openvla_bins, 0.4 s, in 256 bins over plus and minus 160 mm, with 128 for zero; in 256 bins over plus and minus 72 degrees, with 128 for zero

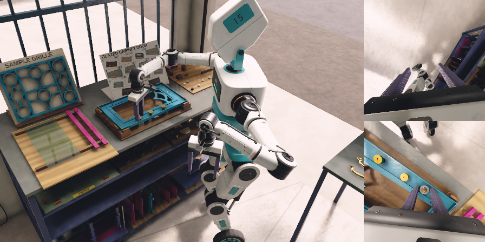R -235 -28 1724, -4 79 62, -39 56 -73, 39. L 86 209 1292, -4 79 61, -96 -19 18, 95. Base. Camera 1123, 4 -79 -61

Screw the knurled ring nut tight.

128 128 128 129 118 120 78 128 128 128 128 128 128 189 128 128 128
